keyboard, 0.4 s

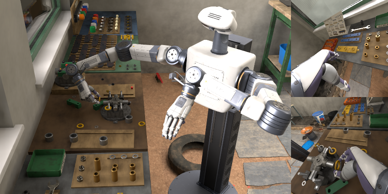R -263 990 1577, 66 72 22, 7 24 -97, 19, tips 15 23 124, 14 70 125, 7 45 63, -10 43 56, -22 42 51. L 120 783 1038, 0 100 0, 67 0 75, 96, tips 15 12 123, 21 -106 124, 4 -106 125, -13 -107 122, -28 -104 102. Base. Camera 1085, 0 52 85, 100 -1 0

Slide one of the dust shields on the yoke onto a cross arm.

R> d10 f16 w1 i1 e3 l6 x15
